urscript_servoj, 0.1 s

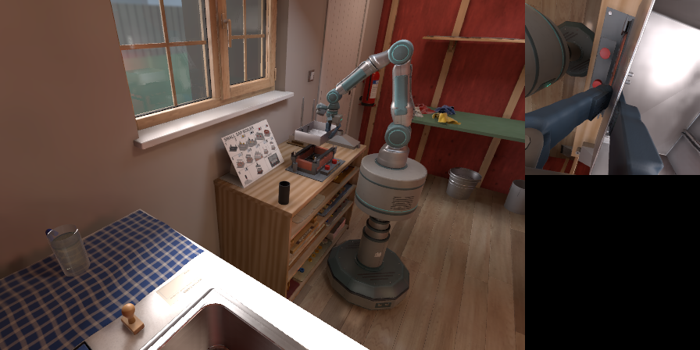R joints -59 5 131 0 44 100, 222 315 207, 0 1 -100, 66 75 1, 2. Torso joints 170. Base. Camera -1339 847 822, 87 -7 -48, -8 -100 1
servoj([-1.0227, 0.0878, 2.2791, 0.0029, 0.7653, 1.7422])
rq_move(248)
set_torso([0.170])
set_base([0.000, 0.000, 0.0000])

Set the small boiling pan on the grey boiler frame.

servoj([-1.0269, 0.1324, 2.3305, -0.0011, 0.6476, 1.7499])
rq_move(255)
set_base([0.000, 0.000, 0.0001])
